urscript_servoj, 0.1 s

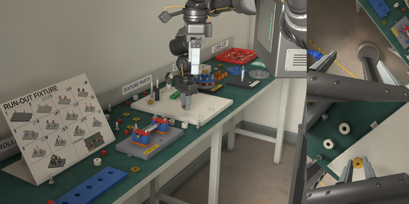R joints 76 51 -119 113 -56 -23 -65, 379 -345 41, 0 0 -100, 54 -84 0, 26. L joints 145 47 -124 128 -76 33 164, 400 329 442, 0 0 -100, 0 -100 0, 110. Torso joints 885. Base. Camera 486 1482 781, 2 -93 -37, -100 -2 0
servoj([1.3263, 0.8825, -2.0696, 1.9720, -0.9707, -0.3941, -1.1312]) # right
rq_move(194) # right
servoj([2.5271, 0.8208, -2.1638, 2.2383, -1.3201, 0.5763, 2.8696]) # left
rq_move(0) # left
set_torso([0.885])
set_base([0.000, 0.000, 0.0000])

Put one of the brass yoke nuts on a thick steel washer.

servoj([1.3983, 0.7865, -2.0707, 1.9757, -1.0309, -0.3461, -1.1790]) # right
rq_move(255) # right
servoj([2.5267, 0.8214, -2.1644, 2.2376, -1.3203, 0.5759, 2.8682]) # left
set_base([0.000, 0.000, -0.0003])
